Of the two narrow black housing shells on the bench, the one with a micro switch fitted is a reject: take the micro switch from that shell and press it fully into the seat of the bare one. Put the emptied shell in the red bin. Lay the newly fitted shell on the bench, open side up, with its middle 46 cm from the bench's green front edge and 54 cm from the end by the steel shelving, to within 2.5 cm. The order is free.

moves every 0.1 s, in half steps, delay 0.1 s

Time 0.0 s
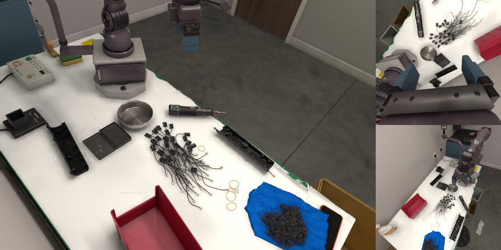C548 R511595419506600497523496403094e459546478

hold
R506506498501502497500
R516518497502502493500
R529536492502506489500
R544554487504510482490
R558570484505514477500
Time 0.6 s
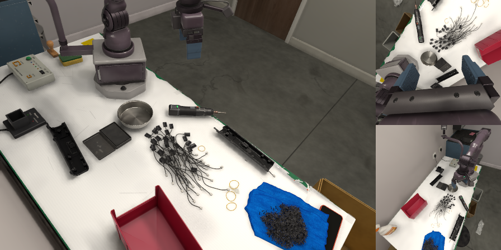C548 R516601418513599498519496402085e460547476

R568580483503516473500
R573582483503520472500
R573584483503522472500
R575584484502524474500
R576582486500526475500
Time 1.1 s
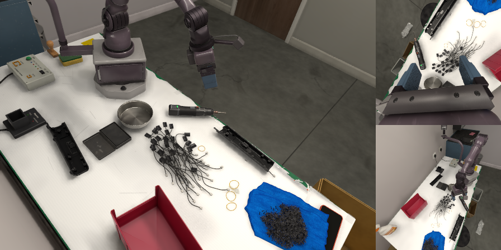C548 R534623413536593498501497400084e468551468

R573580490498530477500
R571578490499532479500
R571576492497534480500
R569572493496534482500
R566570494495536485500
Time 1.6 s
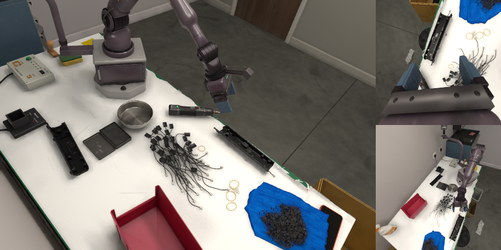C548 R556646410552584482469499405084e483563459

R562568495495536487500
R561566498496536489500
R559564499494536489500
R556560502494536489500
R551554501495534491500
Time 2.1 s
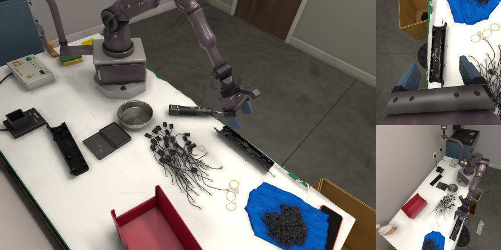C548 R570663410551578463441499419084e499574463

R540540501495526493500
R528526503496516495500
R515512501497508499500
R507504502
hold
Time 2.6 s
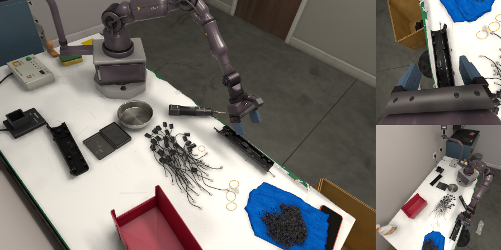C548 R578671410546575452428500431084e513589475

hold
R501510496500500500490
R503522490
R507540485
R512554481
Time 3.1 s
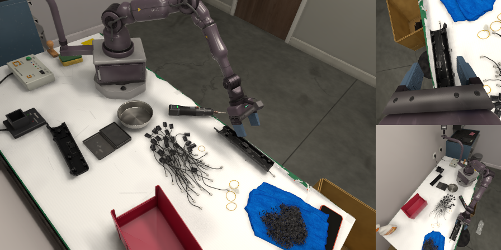C548 R578674409546575452428500431074e514591474

R511564482
R507564485
R505554490
R502542495
R502528499
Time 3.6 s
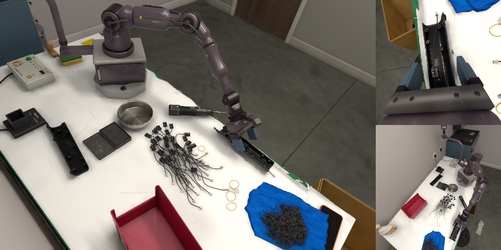C548 R581690404546575452428500431074e516605469

R500516500
R500508500
hold
hold
R500498500500500500481
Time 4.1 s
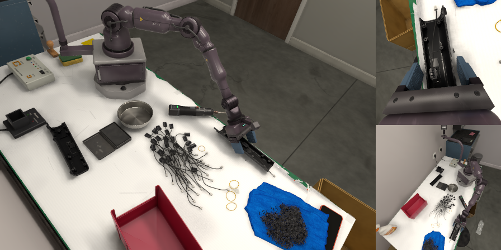C548 R581694405546575452428500431074e517609468

hold
hold
R500500500500500500496
R500498500
R500488500
R500476500
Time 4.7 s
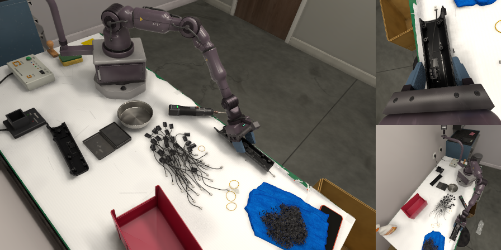C548 R581693405546575452428500431058e517608468

R500470500
R500474500
R500484500
hold
hold
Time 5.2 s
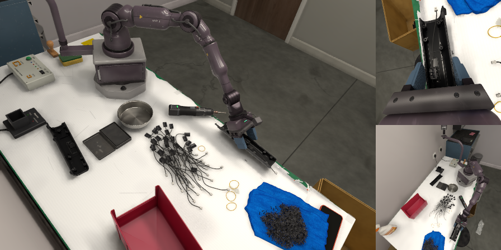C548 R581687405546575452428500431058e516604469

hold
R495488498
R488474496499502498500
R470458492500506500500
R450450485500510500500
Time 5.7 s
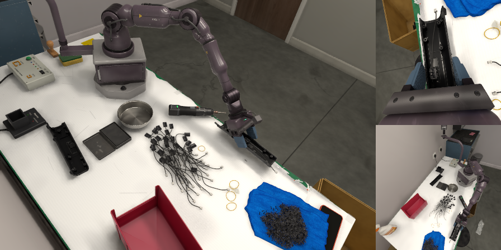C548 R579684404546574452428500431058e515601468

R429452478500516500500
R411464476500520500500
R398478476500522500500e451436464
R392490476501524502500e442444450
R389498479501526502500e443454452
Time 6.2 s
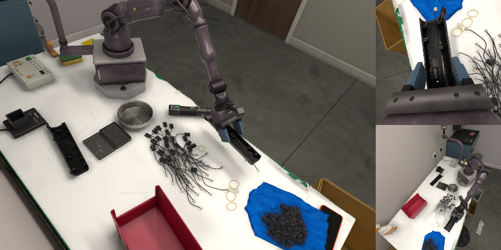C548 R556673398537574444417500445058e503580461

R388502482500526500500e449464463
R388502484500526500500e453470468
R388500484500528500500e448474467
R388500482500532500500e452478470
R388502482501532502500e458482477
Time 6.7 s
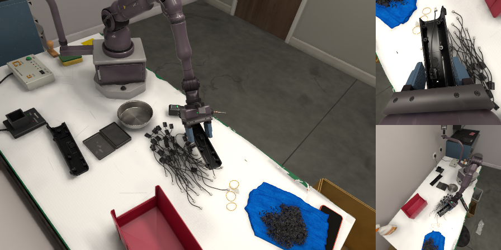C548 R526673393522574436405500467058e488572451

R391502479503534501500e455486475
R391500472500536500500
R393500467500536500500
R396500462500536500500
R399500455500538500500
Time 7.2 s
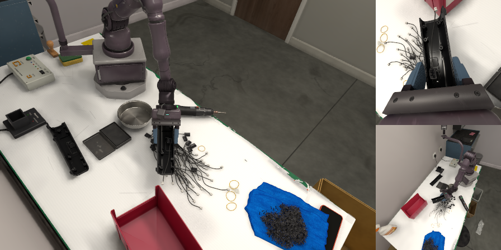C548 R496673386501574433400500500058e478569445

R402500449500538500500
R404500444500536500500
R406502442501536502500e497520478
R410510442501534502500e499530473
R416522447498530501500e494538466
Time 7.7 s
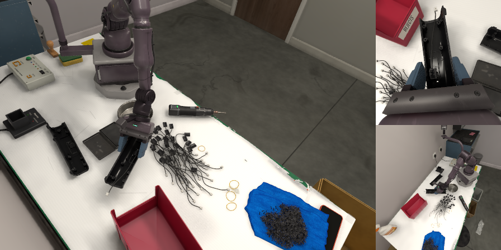C548 R470674371477575438406500534058e475574439

R428540457498524501500e492548458
R446554466500518500500e492556458
R465558478500512500500e496554463
R482556489500506500500
R492544496
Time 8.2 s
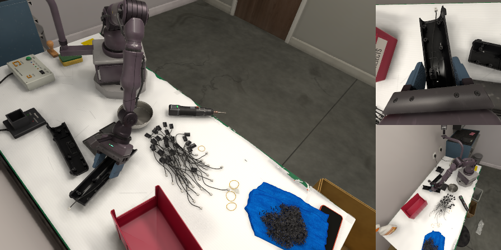C548 R454687362466574442414500551058e473588429

R497530499
R500518500
R503510501500500500521
R503504501
hold
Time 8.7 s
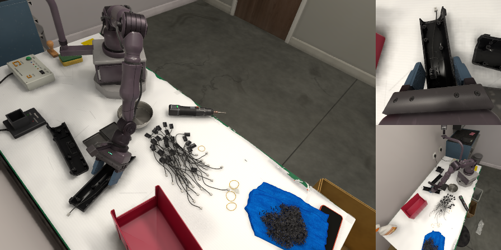C548 R454693362466574442414500551073e473592427

hold
R500500500
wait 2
R500492500
R501480502
R503466501500498500500
R503456501502492499500
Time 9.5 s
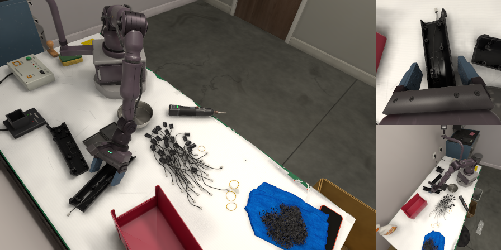C548 R454691362466574442414500551079e473590428

R504454501504484499500
R504462501504476499500
R506480498506470498500
R506494498508464497460e429480491
R506498498506462498460
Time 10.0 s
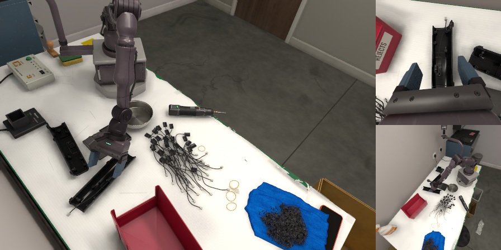C548 R455681362477577440406499535079e467580431

R505498496504462499460
R508500497506462498482
R506502498506462498500
R506500498504462499500
R506500500502462499500
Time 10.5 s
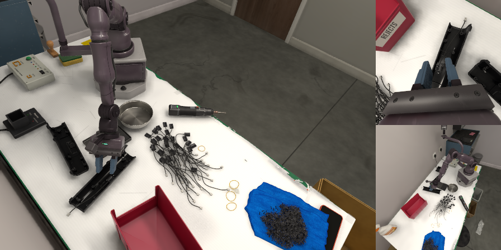C548 R457681361502580440400500496031e444578429

R506500500500462500500
R504500499500462500500
R504500499500462500500
R506500500500462500500
R506500500499462498500
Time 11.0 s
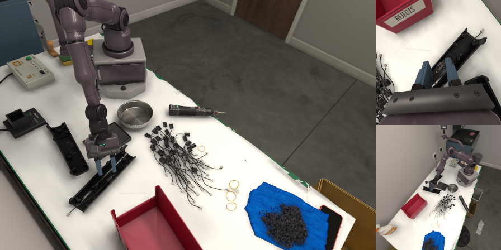C548 R458681361521581445407500464031e430581429

R506500498497462499500
R504500501497462499500
R504500501497462497500
R504502501497464497500
R506504500497464497500
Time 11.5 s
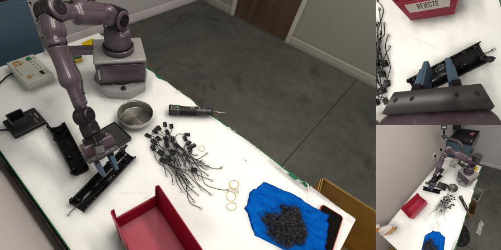C548 R460681361542579455428500431031e413591430

R504508501498466494500
R503516501499472496500
R503520501497482499500
R503518501499488498500
hold
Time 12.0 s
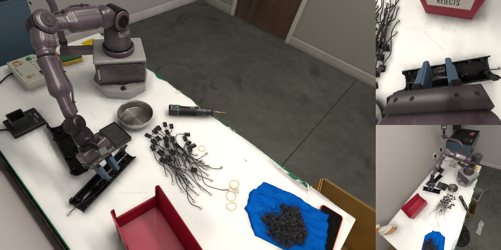C548 R461685361554577466447500415031e407601430

R500502500
hold
hold
R500506500
R500514500
R500522500
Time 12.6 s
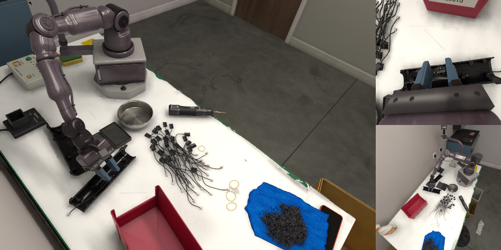C548 R461686361555577467448500414031e407602430

R500528500e493528498
R500526500498498501500e493528498
R499518498
R498510501500500500500
R498504501
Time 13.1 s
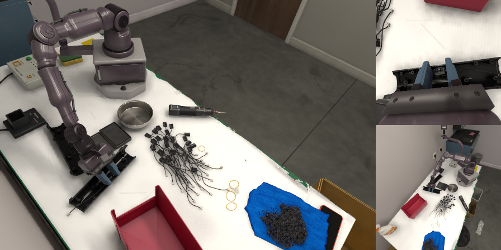C548 R461692361555577467449500414031e406608429

hold
R500500500500500500469
hold
hold
hold
hold
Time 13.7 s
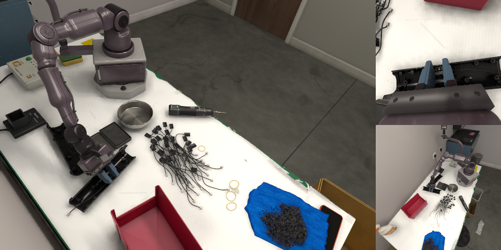C548 R461693361555577467449500414020e406608429

hold
R500500500504500499500
R499500498509500495500
R499498498514500491500
R499498498519500487500
R499498498524500485500
R499498498528500484500
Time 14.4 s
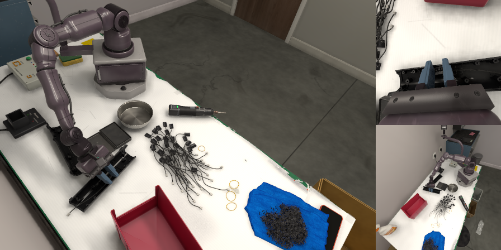C548 R460692361560576475449511415020e406611429

R499498496528500484500
R499498496528500484500
R499500496528500484500
R499500496528500484500
R499500498526500484500
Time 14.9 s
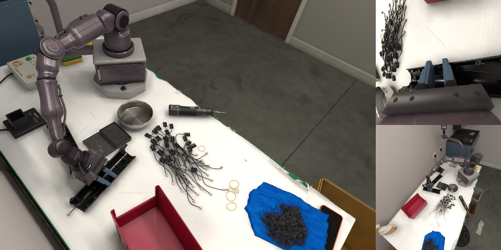C548 R460692360571570495453541422020e410619426

R499502498524500485500
R499502498521500486500
R499502498518500490500
R500500500511500494500
R502494499
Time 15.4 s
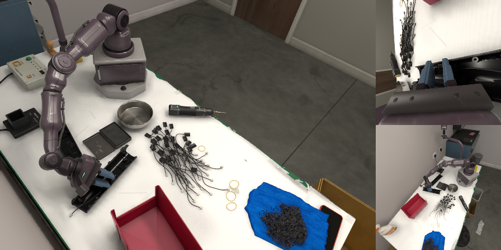C548 R459691359580559509461564433020e418630423

R502486499497500503500
R499476498491500505500
R497470499484500510500
R497470497477500514500
R497472497474500516500
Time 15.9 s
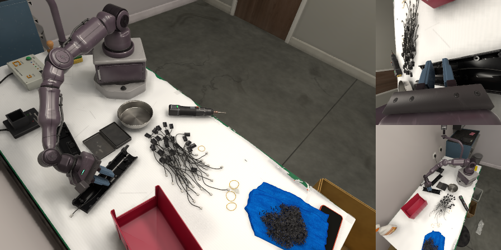C548 R460686359577563504458556429020e413620424

R497476497476500515500
R499482498481500511500
R499490498487500506500
hold
R500498500498500501500
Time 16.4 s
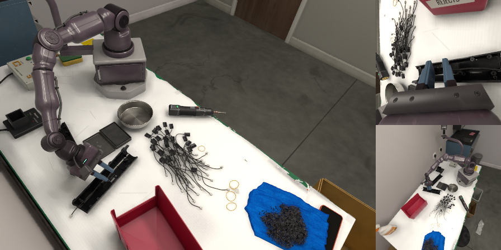C548 R459681359570571492453538421020e409611427

hold
hold
R498488501e495496504
R496472501500498500500e494486506
R493448505499494503500e493468511
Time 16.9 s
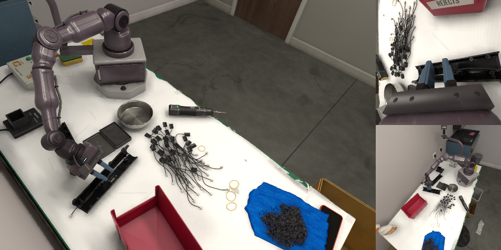C548 R459680359570571492453538420020e408610427

R486428509497490503500
R478416516496484501500
R469412521494478502500
R461422528492472503500
R457434534491468503500
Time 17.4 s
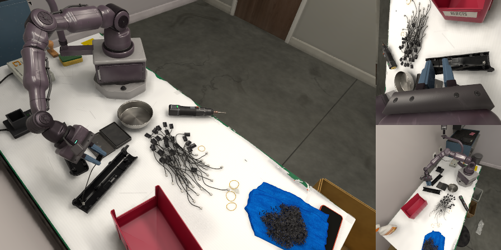C548 R453659363569572499464533413020e405596433

R454452537490466501500
R454468537490466501500e494470519
R456482539490466501500e501470515
R457490540490464501500e500476513
R457498540489464500500e496482514
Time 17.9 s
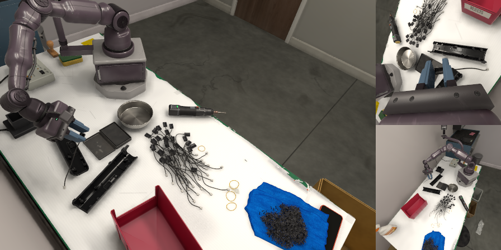C548 R442649372566574511490524403020e403589438

R459502542489466500500e496482514
R461506541489466500500e496484514
R462510543489464500500e498486511
R465522544489464498500e501488508
R466534542489466498500e505490502
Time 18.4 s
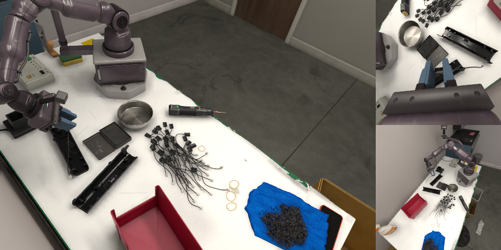C548 R431650383561576525523513404020e402585441

R468550543490466497500e505498496
R470564540490468495500e505508490
R475580536492472494500e510518480
R479590531492476496500e514528472
R486588522496482499500e511536471
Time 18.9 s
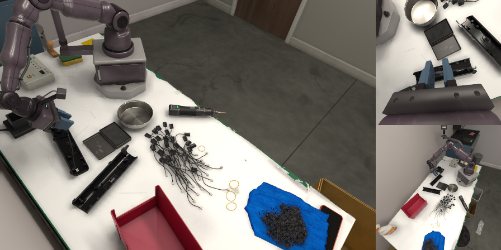C548 R422665395555576535550503414020e404586440

R490578514496488499500e502542476
R494558508e497536484
R497538503498498501500e495524491
R500518500
hold
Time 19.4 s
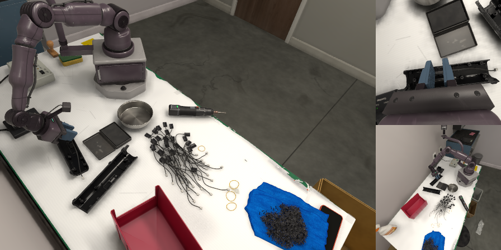C548 R420684398552577538559500419020e404595434

hold
hold
R497504499
R497510499
R497516499
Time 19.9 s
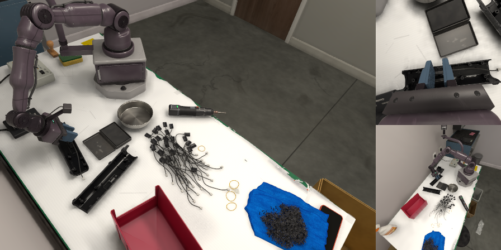C548 R420685398552577538559500419020e404596434

R497520499
R497522499
R497522499
R499516498
R500510500
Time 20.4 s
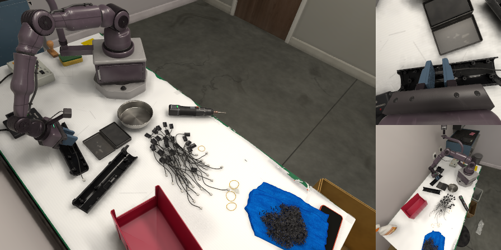C548 R419690398552577538559500419020e404600432

R500504500
hold
hold
R500502500
R500506500
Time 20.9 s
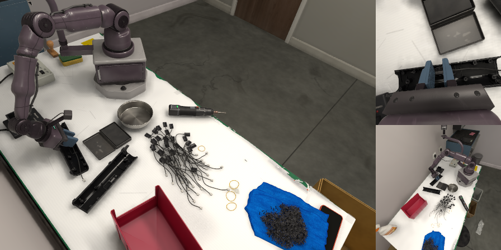C548 R419691398552577538559500419020e404601432

R500510500
R500512500
R500510500
R500508500
R500508500500500500500
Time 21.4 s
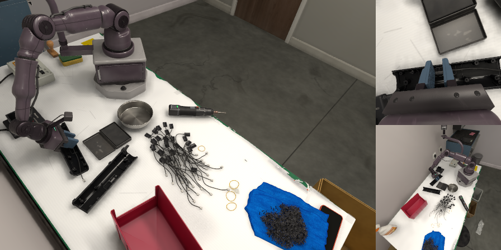C548 R419693398552577538559500419020e404602432

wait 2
R500504500
R500500500
R500492500
R500484500
hold
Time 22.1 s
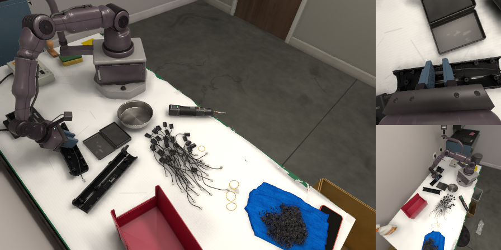C548 R419692398552577538559500419020e404602432

R500496500
hold
hold
R500486500
R500468500
R500442500
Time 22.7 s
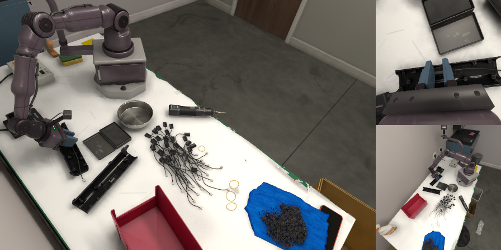C548 R419688398552577538559500419020e404598433

R500420500
R500402500
R500394500
R500390500
R500390500e526440525
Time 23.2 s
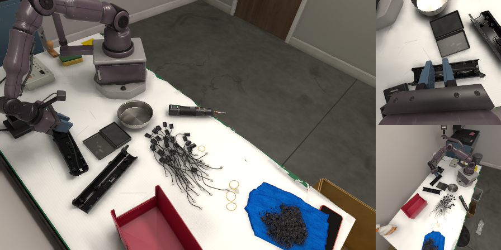C548 R419667397552577537559500419020e407584438

R500396500
R500406500
R500438500
hold
R500526500
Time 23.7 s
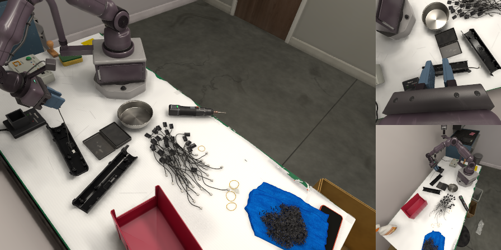C548 R419641398552577538559500419020e412571445

R500566500
R500594500
R500606500
R500612500
R500610500
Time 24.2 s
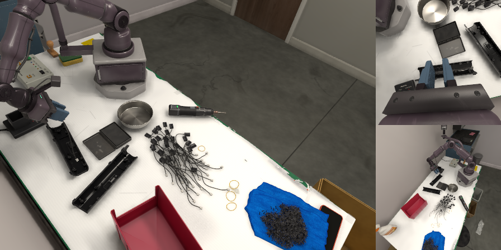C548 R419660398552576538559500419020e409580439

R500602500
R500594500
R500576500e488554485
R499554498
R499532498
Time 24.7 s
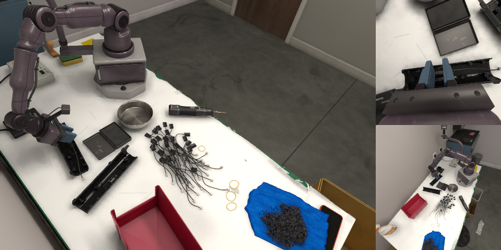C548 R419687398552576538559500419020e406599432

R500518500
hold
hold
hold
R500502500
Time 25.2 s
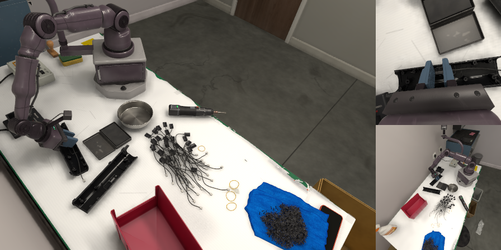C548 R419691397552577538559500419020e406600431

R500506500
R500510500
R500510500
R500510500
R500510500
